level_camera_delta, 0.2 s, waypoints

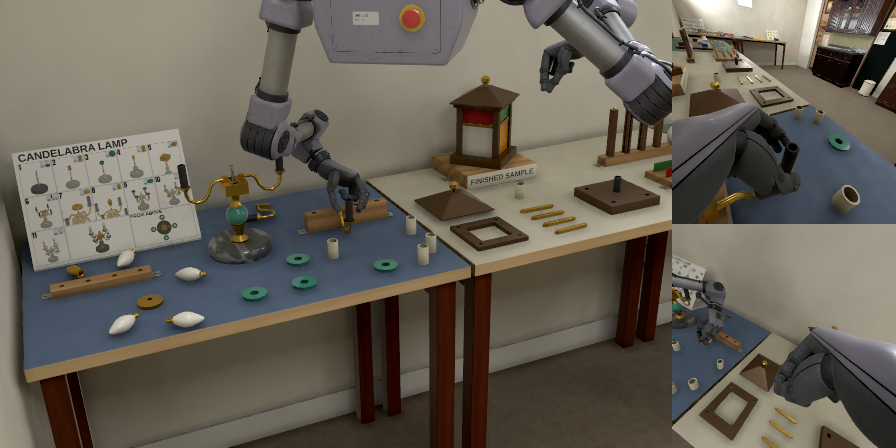R 480 455 1805, -31 94 -12, -49 -5 87, 0, tips 15 41 124, 21 51 125, 5 49 125, -12 41 60, -27 39 55. L -6 741 1809, 6 75 -66, -99 -1 -11, 38, tips 15 -20 124, 23 -73 125, 5 -73 125, -11 -40 66, -27 -38 60. Base. Camera 831, -2 40 92, 100 5 0

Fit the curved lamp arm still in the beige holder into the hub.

R500500500t501504499i500498499m500500499r500500500l500500500 L500503500500500500501t500501500i500499500m500500500r500500500l500500499 B500500500
